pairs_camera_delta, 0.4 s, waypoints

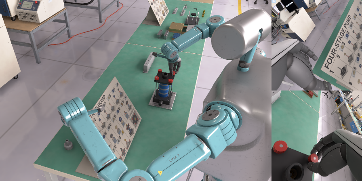R 221 -105 1429, -1 79 61, 61 -48 63, 16, tips 15 31 124, 24 63 125, 6 62 125. L -215 145 909, 11 73 68, 61 49 -62, 44, tips 15 -6 124, 15 -87 125, 6 -44 74. Base. Camera 1783, 0 -79 -62

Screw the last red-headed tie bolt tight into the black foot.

R: position x=-1 y=+0 z=+0 rotation rx=+0.1 ry=+0.6 rz=+0.2 grip=-14 thumb thumb_x=+1 thumb_y=+8 thumb_z=-2 index index_x=-1 index_y=-4 index_z=-2 middle middle_x=+0 middle_y=-4 middle_z=-2 | L: position x=+1 y=+0 z=+0 grip=-1 thumb thumb_x=+0 thumb_y=+0 thumb_z=+0 index index_x=+0 index_y=+0 index_z=+0 middle middle_x=+0 middle_y=+0 middle_z=+0 | base forward=+0 left=-1 turn_left=+0.0
